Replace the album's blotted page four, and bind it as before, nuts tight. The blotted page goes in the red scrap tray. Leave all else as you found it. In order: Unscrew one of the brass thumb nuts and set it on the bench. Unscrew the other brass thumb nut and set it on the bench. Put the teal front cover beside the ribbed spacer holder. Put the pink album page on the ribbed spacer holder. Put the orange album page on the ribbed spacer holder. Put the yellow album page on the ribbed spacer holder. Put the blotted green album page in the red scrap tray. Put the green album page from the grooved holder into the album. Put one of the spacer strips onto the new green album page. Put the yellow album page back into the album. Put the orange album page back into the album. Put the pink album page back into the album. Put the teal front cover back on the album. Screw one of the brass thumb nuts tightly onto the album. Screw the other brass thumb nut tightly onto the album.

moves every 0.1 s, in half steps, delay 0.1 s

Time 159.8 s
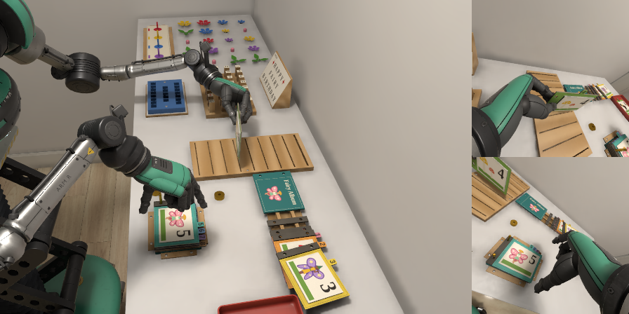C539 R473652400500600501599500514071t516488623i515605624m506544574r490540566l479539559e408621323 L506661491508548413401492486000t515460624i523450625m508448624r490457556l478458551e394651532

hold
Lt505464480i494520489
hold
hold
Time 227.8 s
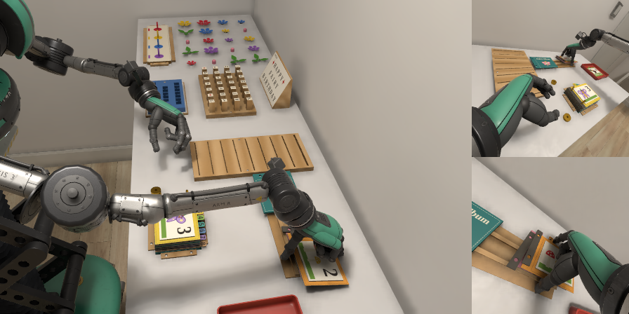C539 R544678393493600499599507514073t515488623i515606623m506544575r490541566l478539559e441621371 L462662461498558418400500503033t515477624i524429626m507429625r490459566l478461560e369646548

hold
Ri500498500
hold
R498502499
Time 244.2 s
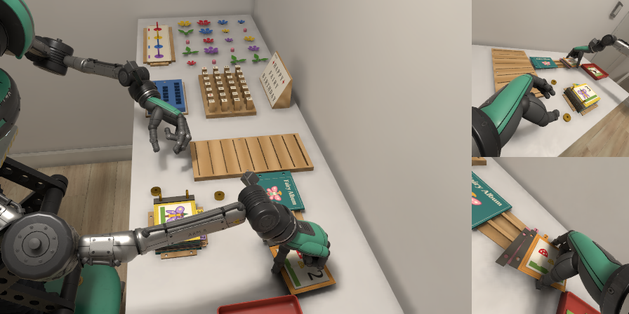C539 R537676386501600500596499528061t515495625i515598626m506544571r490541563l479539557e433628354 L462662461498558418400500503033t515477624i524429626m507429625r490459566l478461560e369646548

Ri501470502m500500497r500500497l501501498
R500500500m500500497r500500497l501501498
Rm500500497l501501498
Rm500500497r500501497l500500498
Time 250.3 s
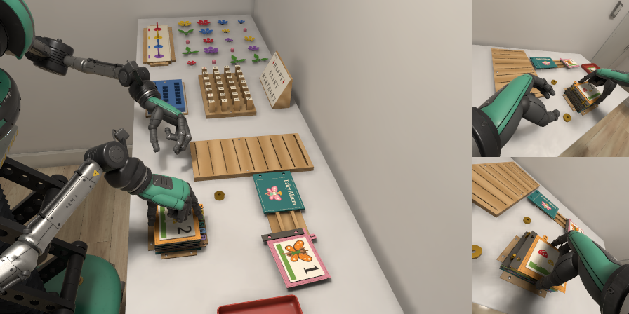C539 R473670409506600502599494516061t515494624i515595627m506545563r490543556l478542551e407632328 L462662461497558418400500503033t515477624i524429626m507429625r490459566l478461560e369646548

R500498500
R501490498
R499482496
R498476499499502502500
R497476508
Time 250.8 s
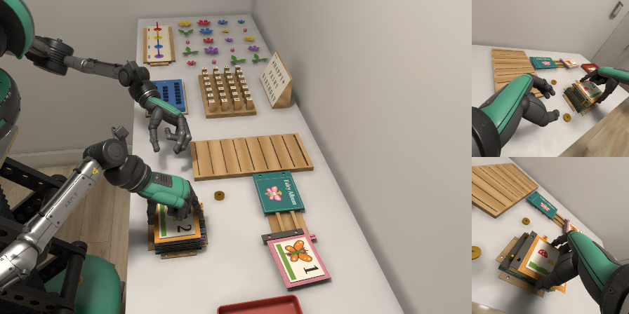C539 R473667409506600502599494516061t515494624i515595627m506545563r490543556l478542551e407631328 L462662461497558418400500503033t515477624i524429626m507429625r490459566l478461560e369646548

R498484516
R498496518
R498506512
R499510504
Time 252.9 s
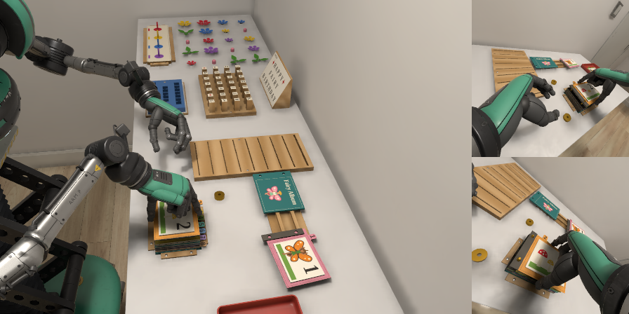C539 R472669412505600501599495515061t515494624i515595627m506545563r490543556l478542551e408634331 L462662461497558418400500503033t515477624i524429626m507429625r490459566l478461560e369646548

hold
hold
hold
R499500502
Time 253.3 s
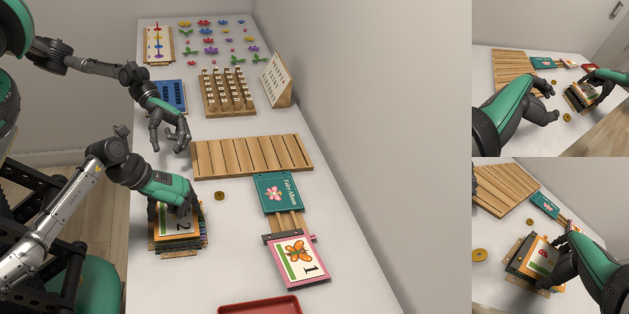C539 R472670412505600501599495515061t515494624i515595627m506545563r490543556l478542551e408634331 L462662461497558418400500503033t515477624i524429626m507429625r490459566l478461560e369646548

hold
R498500499
hold
R499500497
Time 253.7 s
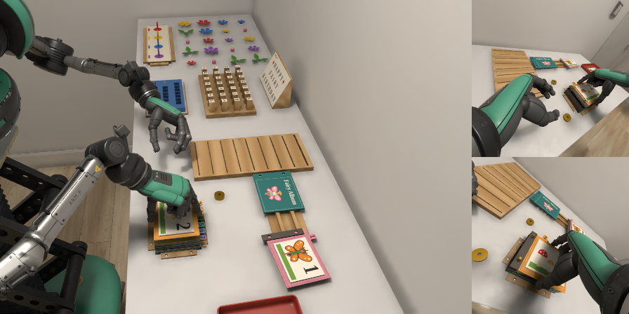C539 R472670412505600501599495515061t515494624i515595627m506545563r490543556l478542551e408634331 L462662461497558418400500503033t515477624i524429626m507429625r490459566l478461560e369646548

R501500498
hold
R502502501
hold
R499500502
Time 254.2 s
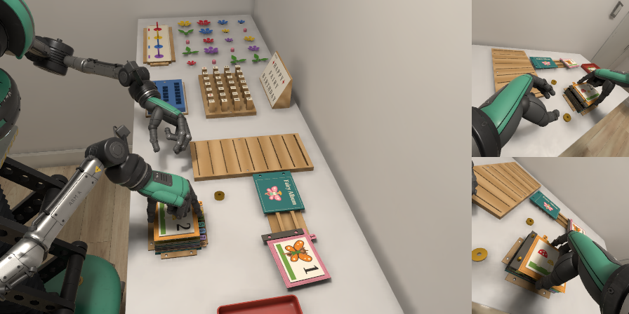C539 R472670412505600502599495515061t515494624i515595627m506545563r490543556l478542551e408634331 L462662461497558418400500503033t515477624i524429626m507429625r490459566l478461560e369646548

hold
R498500499
hold
hold
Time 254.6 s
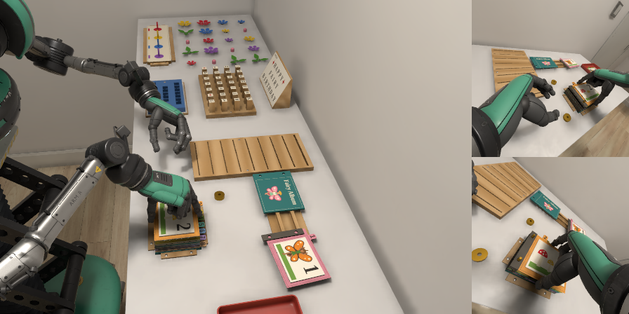C539 R472670412505600501599495515061t515494624i515595627m506545563r490543556l478542551e408634331 L462663461497558418400500503033t515477624i524429626m507429625r490459566l478461560e369646548

hold
R500504500
R500508500
R500508500
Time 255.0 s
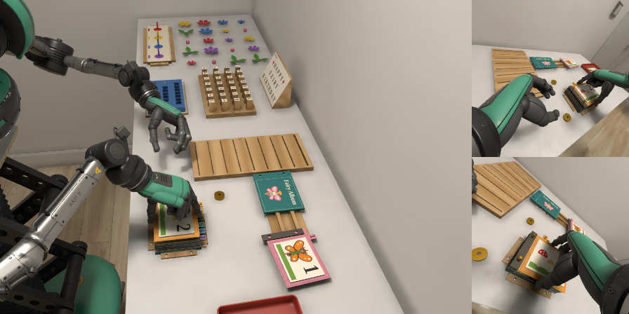C539 R472671412505600501599495515061t515494624i515595627m506545563r490543556l478542551e408634331 L462662461497558418400500503033t515477624i524429626m507429625r490459566l478461560e369646548

R500506500t500522503i501479502
R500504500t500507501i500493501
Rt500499500i500501500
Rt500499500i500501500
Rt500499500i500501500
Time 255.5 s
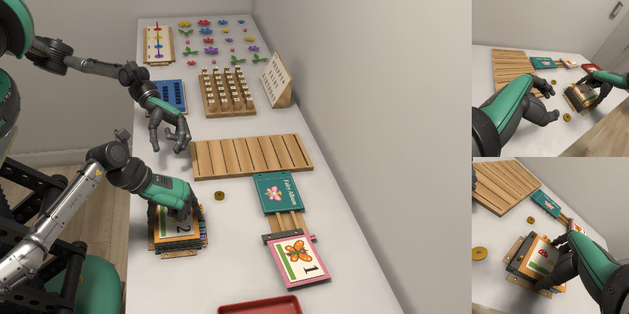C539 R472672412505600501599495515065t515491624i515598626m506545563r490543556l478542551e408635331 L462663461498558418400500503033t515477624i524429626m507429625r490459566l478461560e369646548

Rt500499500i500501500
Rt500497499i500503499m500500502r500499501l500499501
Rt500496499i500506498m500499505r500498504l501498503
Rt500497499i500508497m500498507r500499503l500498505
Rt500499500i500507498m500499507r500499507l500499503
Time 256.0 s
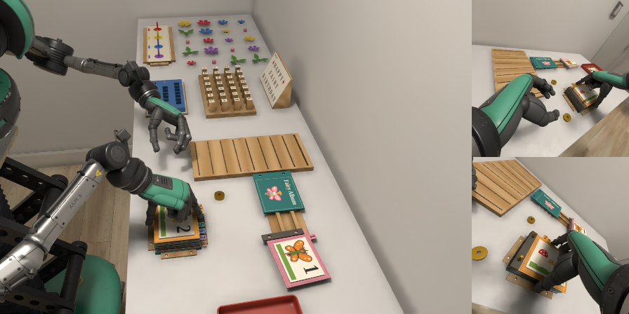C539 R472672412505600501599495515070t515487623i515601625m506543568r490541559l479540554e408635331 L462663461497558418400500503033t515477624i524429626m507429625r490459566l478461560e369646548

Rm500500506l500500502
Ri500503499l501500502
Rr500500502
Rr500500502l500500502
Rl500500502
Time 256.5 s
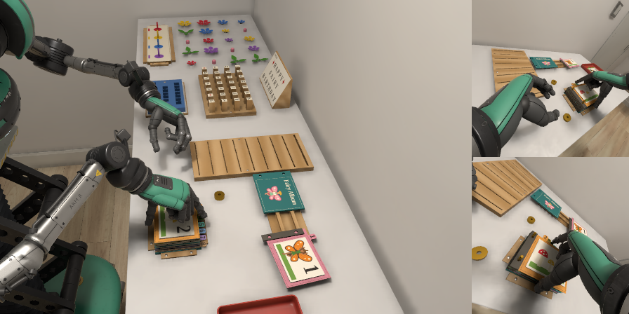C539 R472672412505600501599495515072t515488623i515606624m506543574r490541565l479539558e408635331 L462662461497558418400500503033t515477624i524429626m507429625r490459566l478461560e369646548

R500496500
R500480500l500500502
R499460502
R496452511498498506500e526488509
R493456519496498511500
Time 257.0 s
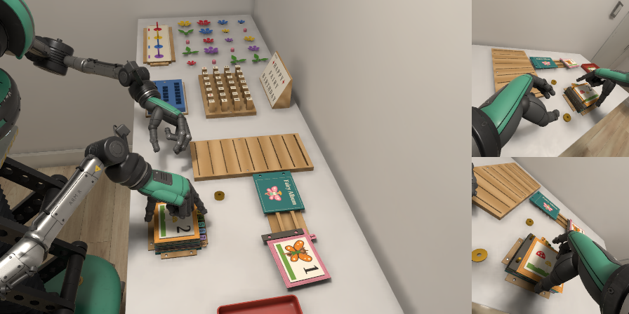C539 R472667412504600501599495515072t515488623i515606624m506543574r490541566l478539560e410633331 L462662461497558418400500503033t515477624i524429626m507429625r490459566l478461560e369646548

R497472516
hold
R500498500
hold
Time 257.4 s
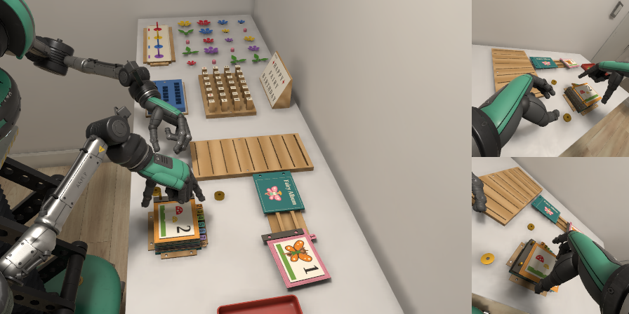C539 R471662415500600500599500516072t515488623i515606624m506543574r490541566l478539560e414633334 L462663461497558418400500503033t515477624i524429626m507429625r490459566l478461560e369646548

hold
hold
R528498493500498500500
R558498485
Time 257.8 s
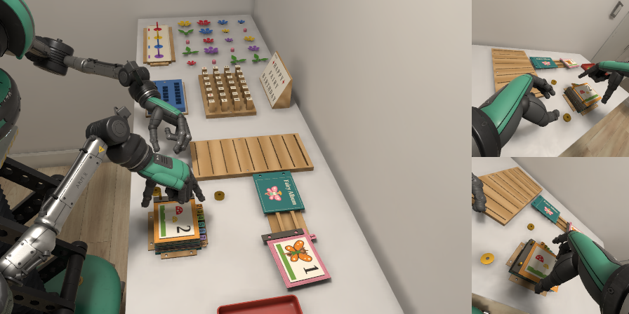C539 R471662415500600500599500516072t515487623i515606624m506543574r490541566l478539560e414633334 L462662461498558418400500503033t515477624i524429626m507429625r490459566l478461560e369646548

R579498479502496501500
R589498476502494501500
R592498475
R593500476501496498500
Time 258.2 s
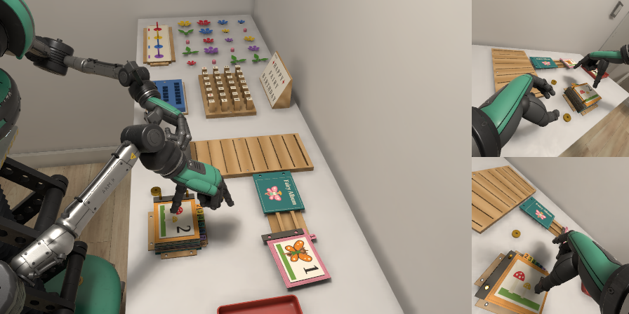C539 R492662409499600500598501519072t515488623i515606624m506543574r490541566l478539560e418632337 L462663461498558418400500503033t515477624i524429626m507429625r490459566l478461560e369646548

R593506476501494498500
R593510476
R589516476499496497500
R584520479499496497500
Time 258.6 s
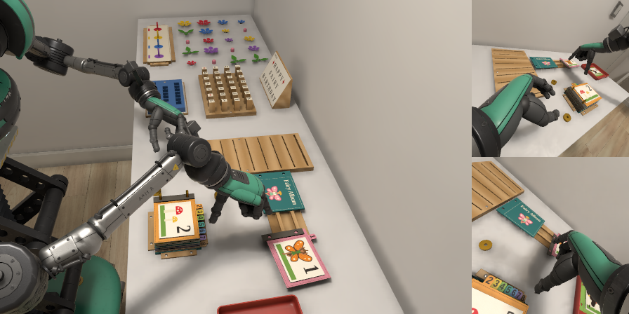C539 R509663405499600501598501522072t515488623i515606624m506543574r490541566l478539560e423631342 L462662461498558419400500503033t515477624i524429626m507429625r490459566l478461560e369646548

R577520481500496500500
R574518482501496498500
R568518482499496497500
R558516485
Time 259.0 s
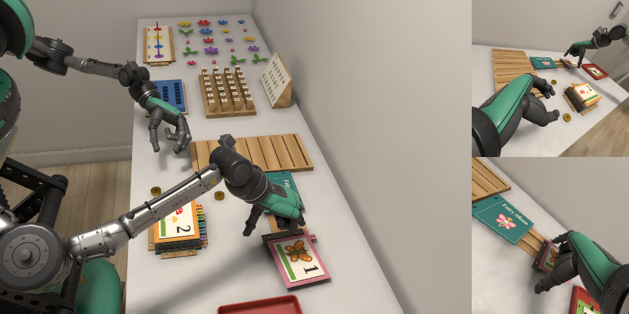C539 R528668400499600500597501526072t515488623i515606624m506543574r490541566l478539560e431629352 L462663461498558418400500503033t515477624i524429626m507429625r490459566l478461560e369646548

R534508493
R511502498
Re500496494
R498500499
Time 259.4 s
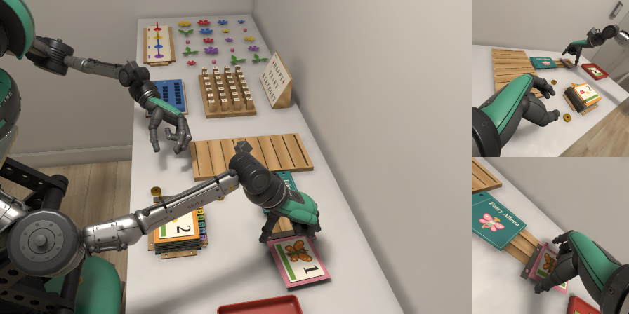C539 R532669399499600500597501526072t515488623i515606624m506543574r490541566l478539560e433628355 L462663461497558418400500503033t515477624i524429626m507429625r490459566l478461560e369646548

hold
R499502504
R494510517
R489520530501500498500
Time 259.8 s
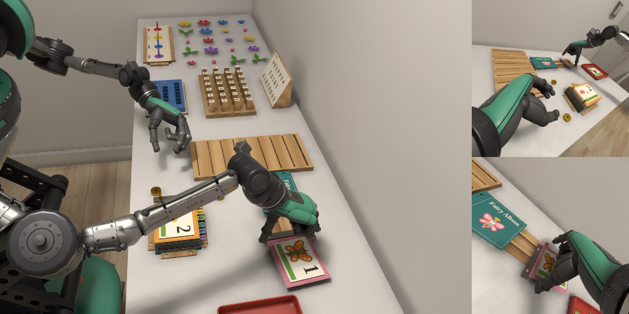C539 R532670400500600500597500526072t515488623i515606624m506543574r490541566l478539560e433628355 L462662461498558418400500503033t515477624i524429626m507429625r490459566l478461560e369646548

R489526530
R493526525501502498500
R495522513
R499518504
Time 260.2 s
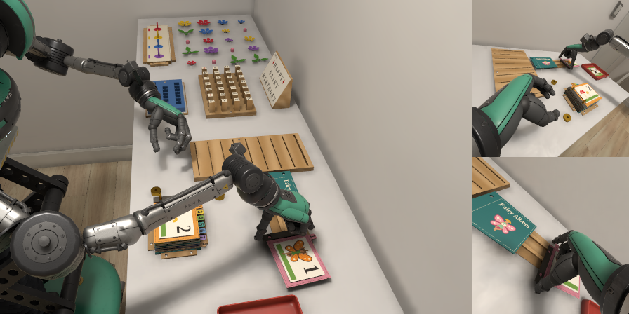C539 R530675405501600500597499525072t515488623i515606624m506543574r490541566l478539560e433631357 L462663461497558418400500503033t515477624i524429626m507429625r490459566l478461560e369646548

hold
hold
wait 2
R502500501t500502501i500499501
R504500501t500504501i500497501
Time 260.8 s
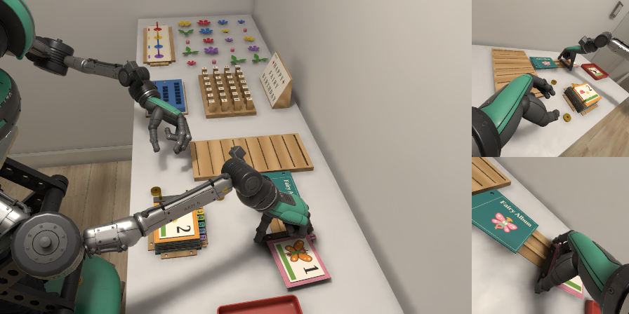C539 R530677405501600500597499525072t515488623i515606624m506543574r490541566l478539560e433632358 L462662461497558418400500503033t515477624i524429626m507429625r490459566l478461560e369646548

R504498501500498500500t500507502
Rt500511503i500495502m500500498r500500497l501500498
R501496498500498500500t500502501i500499501m500500501r500499500l501500500
R501496498500498500500t500504501i500494502m500500499r500500499l501500499
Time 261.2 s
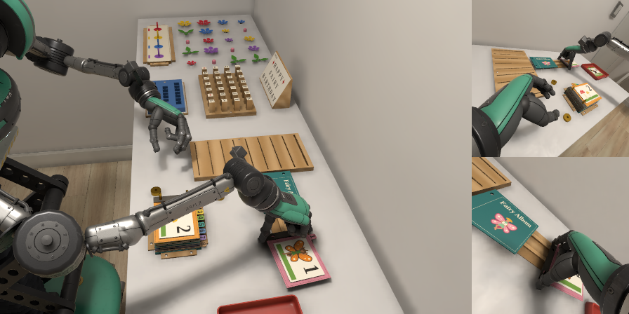C539 R531676406501600500597499526063t515494625i515601625m506543573r490541565l479539559e433631358 L462663461497558418400500503033t515477624i524429626m507429625r490459566l478461560e369646548

Rt500506501i500490502m500500497r500500497l500500497
Ri500492502r500500497l500500497
Rt500508502i500493502m500500497r500500497
Rt500509502m500500497r500500497l501501498
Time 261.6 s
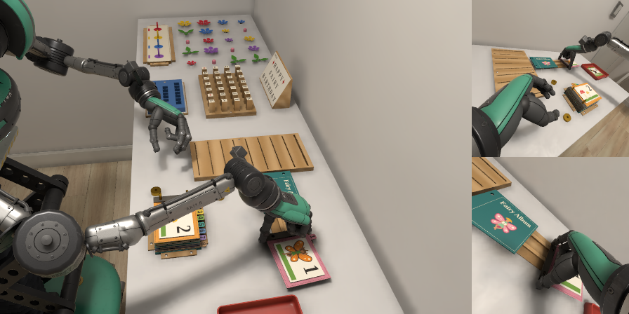C539 R531676405501600500596499527062t515494625i515599626m506543570r490540562l479539556e433631358 L462663461497558418400500503033t515477624i524429626m507429625r490459566l478461560e369646548

Ri500492502m500500497l501501498
Rm500500497r500500497l501501498
Rm500500497r500501497l500500498
Rt500505501i500497501m500500499r500500499l500500499
Rt499500500i500501500m500500502r500500501l500500501
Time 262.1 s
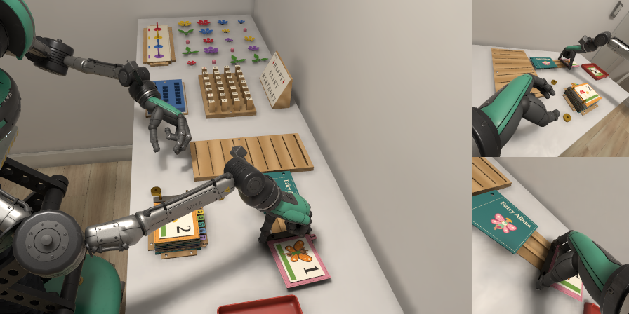C539 R531676405501600500596499527062t515494625i515598626m506544566r490541558l479540553e433631358 L462663461497558418400500503033t515477624i524429626m507429625r490459566l478461560e369646548

Rt500499500
Rt500499500i500502500
Rt500498499i500502499
Ri500502499
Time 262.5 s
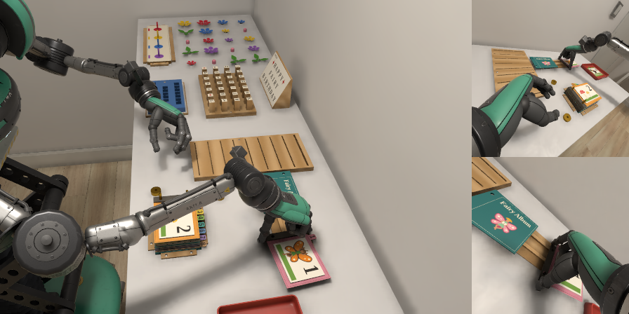C539 R531676405501600500596499527066t514491624i515600625m506544568r490540560l479540554e433631358 L462663461497558418400500503033t515477624i524429626m507429625r490459566l478461560e369646548

Rt500499500
Rt500499500i500503500m500500503r500500502l500500502
Rt501498500i500503500m500500504r500500504
Ri500503499m500500504l500500503
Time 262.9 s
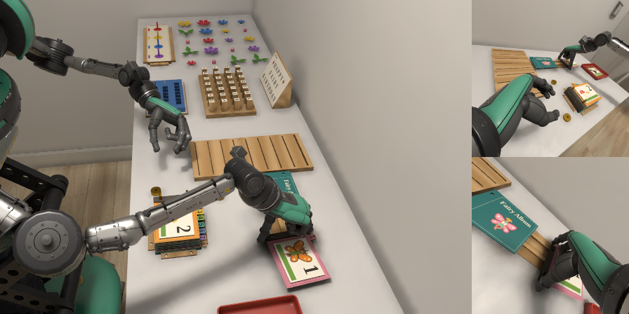C539 R531676405501600500596499527068t514490624i515603624m506543570r490540561l479540555e433631358 L462662461497558418400500503033t515477624i524429626m507429625r490459566l478461560e369646548

Rm500500503r500500503
Rt500499500m500500502l500500502
Rt500499500r500500502
Rl500499501
hold
Rl500499501
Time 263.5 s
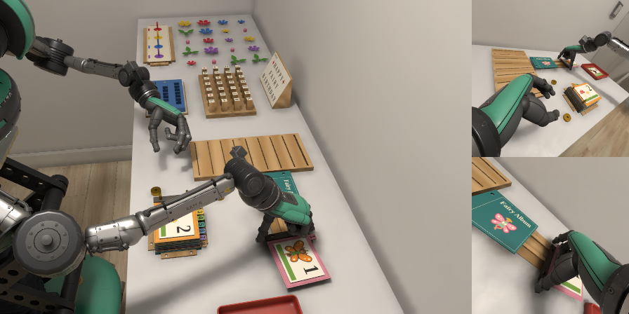C539 R531676405501600500596499527072t515488623i515605624m506543574r490540566l478539559e433631358 L462662461497558418400500503033t515477624i524429626m507429625r490459566l478461560e369646548

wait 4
R501492498
R502480494
R504478482
R508488465
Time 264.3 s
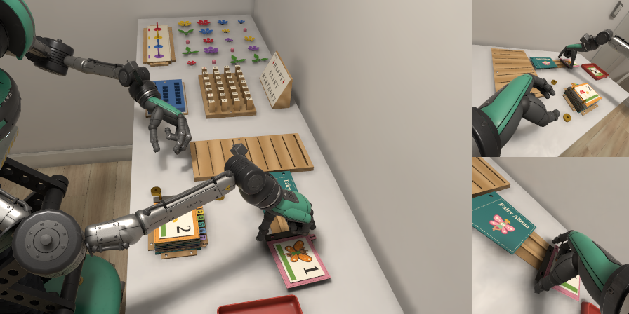C539 R532673404501600500596499527072t515488623i515605624m506543574r490540566l478539559e433630357 L462662461497558418400500503033t515477624i524429626m507429625r490459566l478461560e369646548

R512498453
R514500450
R509500463
R503498484
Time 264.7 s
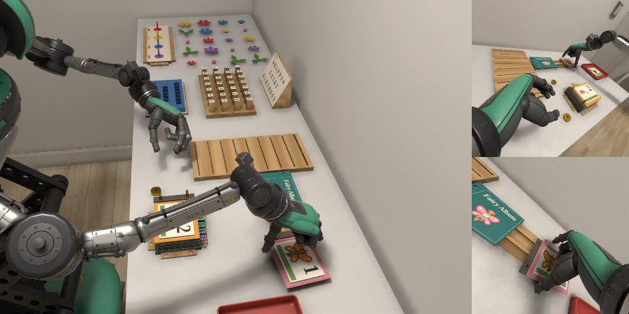C539 R534673395501600500596499527072t515488623i515605624m506543574r490540566l478539559e433629355 L462663461497558418400500503033t515477624i524429626m507429625r490459566l478461560e369646548

hold
hold
R500500500
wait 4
R500506500
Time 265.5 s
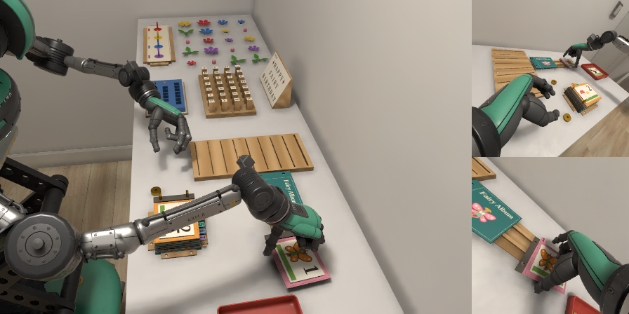C539 R534673394501600500596499527072t515488623i515605624m506543574r490540566l478539559e433629355 L462662461497558418400500503033t515477624i524429626m507429625r490459566l478461560e369646548

R501512498
R501516498
R502514501
R502514501
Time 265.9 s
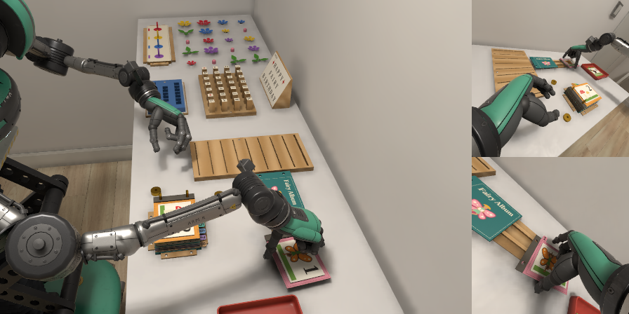C539 R535676394501600500596499527072t515488623i515605624m506543574r490540566l478539559e433630355 L462663461497558418400500503033t515477624i524429626m507429625r490459566l478461560e369646548

R503514499
hold
hold
R500498500t500503501i500497501
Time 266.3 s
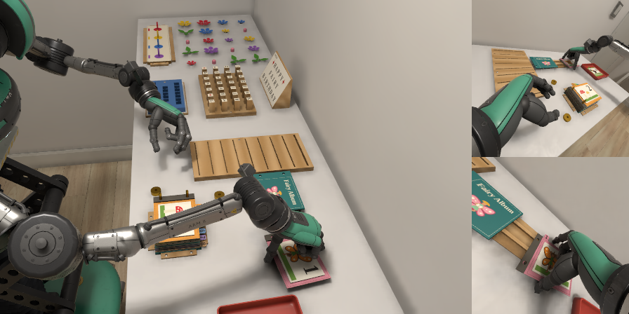C539 R535678394501600500596499527072t515488623i515605624m506543574r490540566l478539559e433630356 L462663461497558418400500503033t515477624i524429626m507429625r490459566l478461560e369646548

hold
R500498500
hold
R500498500t500502501i500497501
Rt500503501i500494502
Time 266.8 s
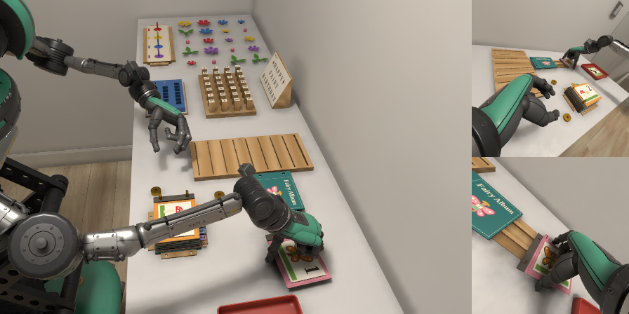C539 R535678394501600500596499527067t515491624i515603625m506543574r490540566l478539559e433630356 L462662461497558418400500503033t515477624i524429626m507429625r490459566l478461560e369646548

R500496500t500510502i500487502m500500498r500500498l501500498
Rt500504500i500499500m500500501r499500500l501500500
Rt500510502i500493501m500500499
Rt500521503i500481503m500500497r500501498l500501498
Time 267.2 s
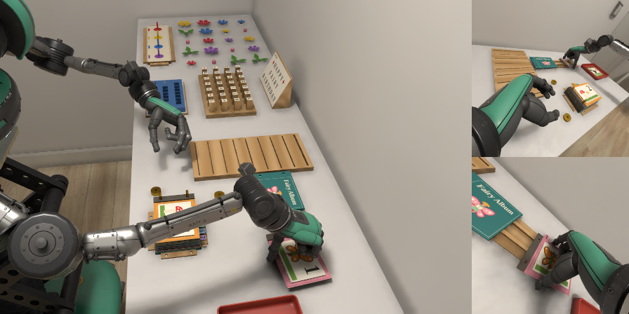C539 R535677394501600500596499527063t515494624i515599625m506543574r490540565l479539559e433630356 L462663461497558418400500503033t515477624i524429626m507429625r490459566l478461560e369646548

Rt500530503i501469503r500500497l500500497
Ri501470502m500500497r500500497
Rt501530501i502469501m500500497r500500497l501501498
Rm500500497r500500497l501501498
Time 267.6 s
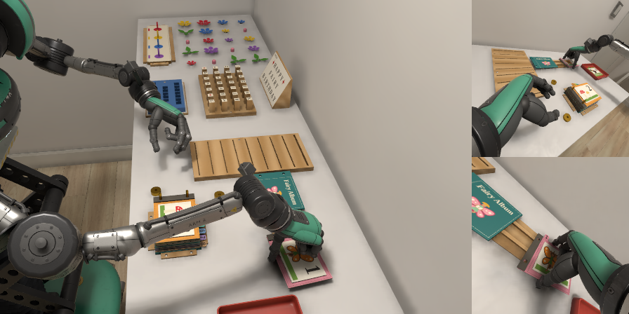C539 R535677394501600500596499527060t515495625i515597626m506544570r490540562l479539556e433630356 L462662461498558418400500503033t515477624i524429626m507429625r490459566l478461560e369646548

Rm500500497l501501498
Ri501471501m500500497r500500497l500500498
hold
R500498500m500500497r500501497l500500498
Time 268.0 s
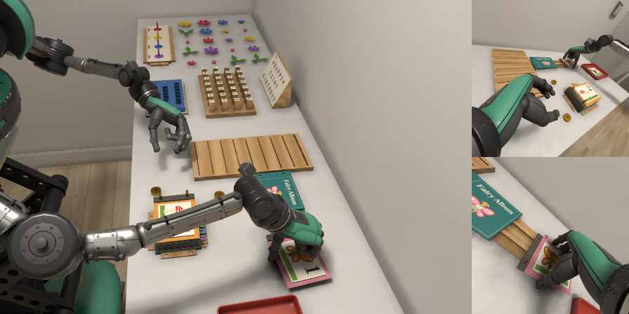C539 R535677394501600500596499527060t515495625i515596626m506544566r490540559l479540554e433630356 L462663461497558418400500503033t515477624i524429626m507429625r490459566l478461560e369646548

R500492500
R500486500
R500478500m500501499r500501499l500501499
R498474499
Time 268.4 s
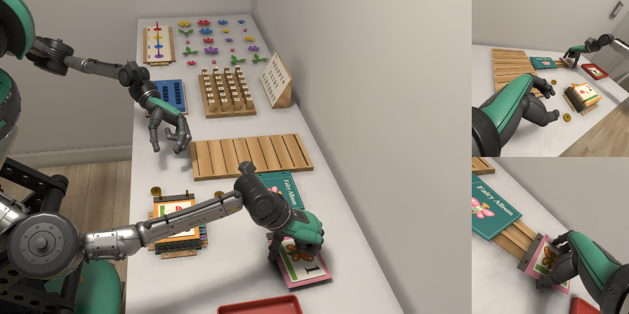C539 R535675394501600500596499527060t515495625i515596626m506544563r490541557l479540552e433629356 L462663461497558418400500503033t515477624i524429626m507429625r490459566l478461560e369646548

R498472499
R500474500r499501499
R500482500
R500492500
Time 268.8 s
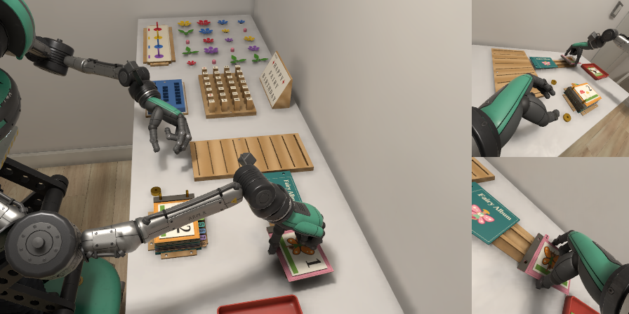C539 R535670394501600500596499527061t515495625i515596626m506545563r490542556l478541551e433628355 L462662461497558418400500503033t515477624i524429626m507429625r490459566l478461560e369646548

hold
hold
R497476501
R490454503e499482485
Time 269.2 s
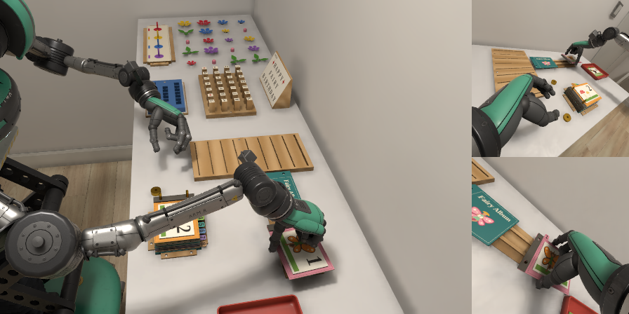C539 R535668394501600500596499527061t515495625i515596626m506545563r490542556l478541551e433628354 L462663461497558418400500503033t515477624i524429626m507429625r490459566l478461560e369646548

R465458509501502498500
R438480514500504500500
R426494516
R424496518500504500500t502531501r500501500
